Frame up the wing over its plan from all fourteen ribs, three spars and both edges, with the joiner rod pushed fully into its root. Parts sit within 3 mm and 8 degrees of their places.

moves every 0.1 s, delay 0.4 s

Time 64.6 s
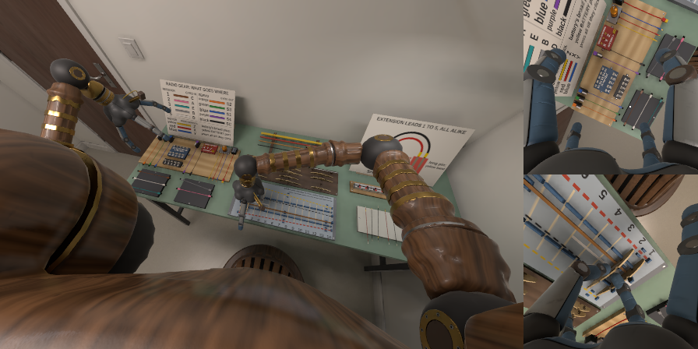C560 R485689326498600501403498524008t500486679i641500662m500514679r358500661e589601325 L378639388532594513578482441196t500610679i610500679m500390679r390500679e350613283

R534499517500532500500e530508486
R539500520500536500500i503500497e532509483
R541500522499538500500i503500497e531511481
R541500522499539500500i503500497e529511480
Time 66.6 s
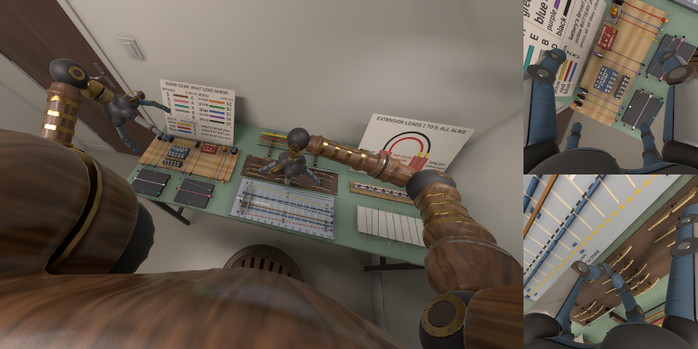C560 R532686352500600500524500597008t500486679i641500662m500514679r354500658e623613301 L378639388532594513579482441196t500610679i610500679m500390679r390500679e349613283

R501508499
R500506499i502500498
R500503499
Ri502500498
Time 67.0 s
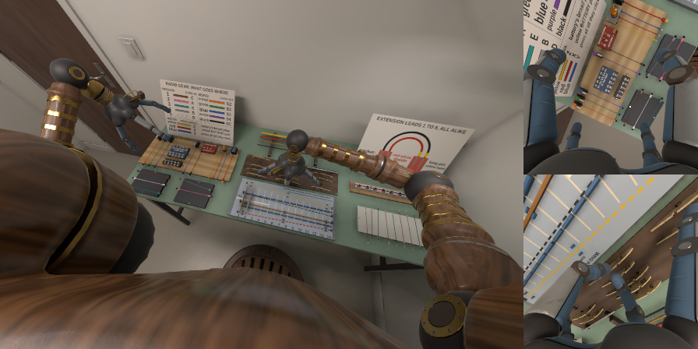C560 R532689352500600500524500597008t500486679i642500661m500514679r354500658e623614301 L378639388532594513578482441196t500610679i610500679m500390679r390500679e349613283

hold
Ri503500497
hold
Rt500504500i502500498m500495500
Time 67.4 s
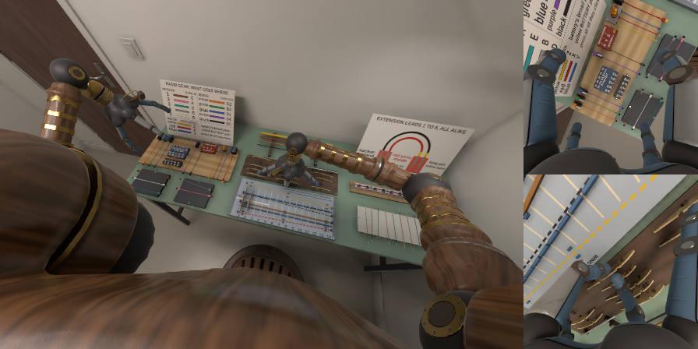C560 R531692352500600500524500597008t500486679i644500659m500514679r354500658e622615300 L378639388532594513579482441196t500610679i610500679m500390679r390500679e349613283

hold
Rt500505500m500494500
Rt500505500m500494499
Rt500501499m500497498
